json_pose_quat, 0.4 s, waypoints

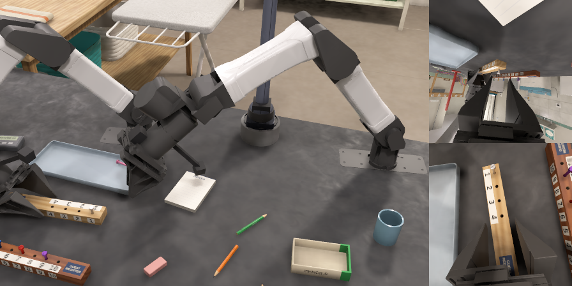R 341 -425 21, 5 58 -81, 100 -5 2, 56. L 315 -236 69, 32 -70 -64, 92 40 3, 32. Camera 986 35 719, -79 -12 -61, -15 99 0
{"right": {"position": [0.341, -0.425, 0.021], "rotation": [0.204, -0.688, -0.657, -0.230], "gripper": 0.056}, "left": {"position": [0.315, -0.236, 0.069], "rotation": [0.361, 0.503, 0.754, -0.221], "gripper": 0.032}}

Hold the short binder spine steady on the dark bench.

{"right": {"position": [0.341, -0.422, 0.017], "rotation": [0.212, -0.688, -0.655, -0.228], "gripper": 0.052}, "left": {"rotation": [0.361, 0.502, 0.754, -0.221]}}
